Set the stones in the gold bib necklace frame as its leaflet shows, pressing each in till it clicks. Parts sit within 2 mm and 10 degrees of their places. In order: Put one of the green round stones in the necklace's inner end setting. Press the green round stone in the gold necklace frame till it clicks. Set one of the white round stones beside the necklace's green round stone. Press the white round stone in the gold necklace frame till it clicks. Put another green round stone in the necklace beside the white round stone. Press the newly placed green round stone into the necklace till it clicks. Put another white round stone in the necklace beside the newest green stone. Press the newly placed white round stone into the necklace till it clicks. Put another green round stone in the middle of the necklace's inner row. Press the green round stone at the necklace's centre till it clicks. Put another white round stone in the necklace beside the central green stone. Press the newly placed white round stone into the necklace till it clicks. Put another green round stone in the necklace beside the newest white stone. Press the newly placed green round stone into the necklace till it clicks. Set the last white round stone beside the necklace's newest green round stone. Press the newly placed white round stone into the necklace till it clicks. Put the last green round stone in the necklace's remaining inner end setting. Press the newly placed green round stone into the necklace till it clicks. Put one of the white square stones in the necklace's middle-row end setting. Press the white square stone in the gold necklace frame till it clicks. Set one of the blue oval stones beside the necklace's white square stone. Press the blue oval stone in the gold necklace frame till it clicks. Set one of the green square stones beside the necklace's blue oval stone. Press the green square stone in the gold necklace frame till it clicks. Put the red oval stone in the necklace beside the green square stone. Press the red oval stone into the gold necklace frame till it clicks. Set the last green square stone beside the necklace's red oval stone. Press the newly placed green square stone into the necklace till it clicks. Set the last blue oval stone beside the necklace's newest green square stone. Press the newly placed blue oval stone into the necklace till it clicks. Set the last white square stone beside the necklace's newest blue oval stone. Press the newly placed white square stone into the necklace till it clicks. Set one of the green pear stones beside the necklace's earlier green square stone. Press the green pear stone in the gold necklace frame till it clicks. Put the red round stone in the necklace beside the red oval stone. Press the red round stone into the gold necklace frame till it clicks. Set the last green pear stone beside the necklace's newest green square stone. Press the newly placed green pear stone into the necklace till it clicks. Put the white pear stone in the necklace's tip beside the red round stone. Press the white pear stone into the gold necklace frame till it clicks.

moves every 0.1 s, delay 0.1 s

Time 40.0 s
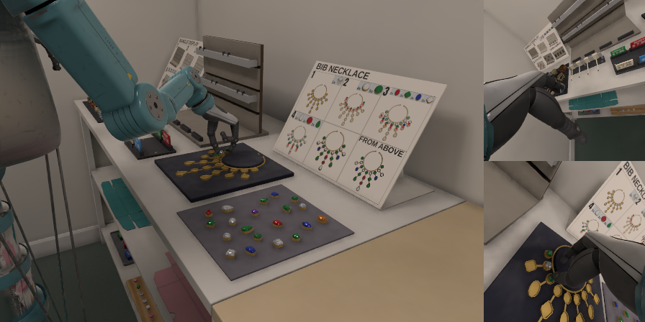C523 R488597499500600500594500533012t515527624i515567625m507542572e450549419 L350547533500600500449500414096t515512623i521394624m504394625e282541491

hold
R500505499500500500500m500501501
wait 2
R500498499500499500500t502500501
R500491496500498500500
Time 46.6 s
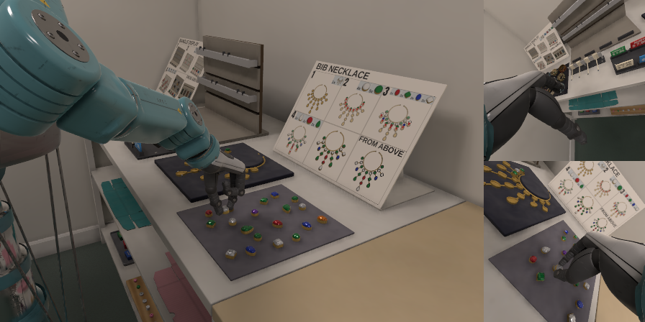C523 R491595416500600500577500564004t515532625i516559625m507544567e452516335 L350547533500600500449500414096t515512623i521394624m504394625e282541491

R493494555
R493496556
R492497556
R492498555
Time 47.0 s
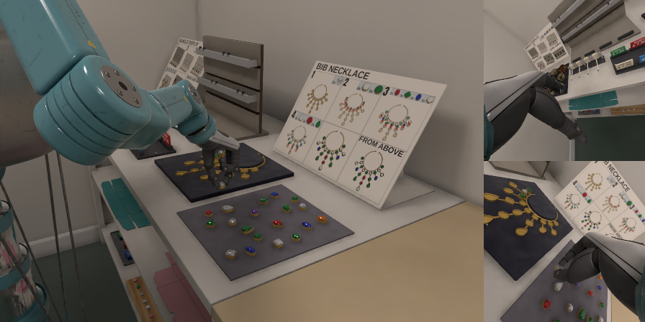C523 R489593440500600500577500564004t515532625i516559625m507544567e459530350 L350547533500600500449500414096t515512623i521394624m504394625e282541491

R493499555
R493499556
R493500557
R493502556
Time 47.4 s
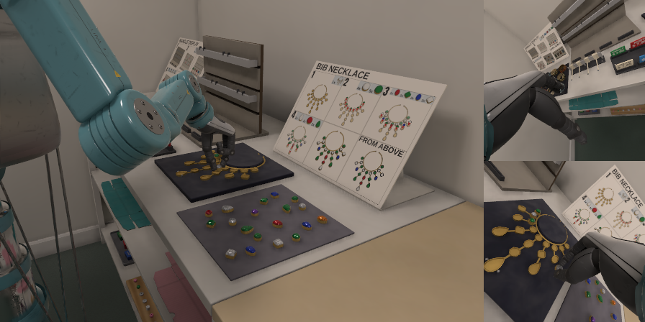C523 R486592463500600500577500564004t515532625i516559625m507544567e460543371 L350547533500600500449500414096t515512623i521394624m504394625e282541491

R493503554t502508498i501494499
R493505549
R494507542
R496509527t501508498
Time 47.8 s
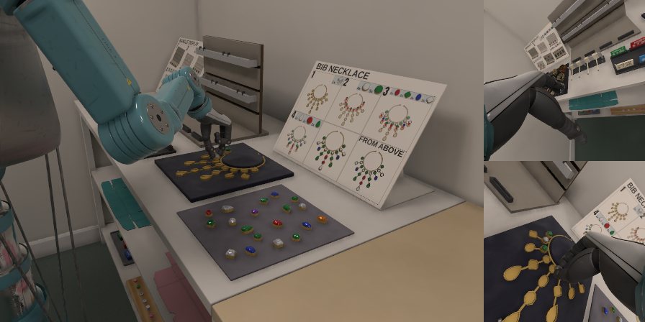C523 R483594485500600500577501564002t516534625i516558626m507544567e457549394 L350547533500600500449500414096t515512623i521394624m504394625e282541491

R498509513t501507498
R500507504i501494498
hold
R500501500
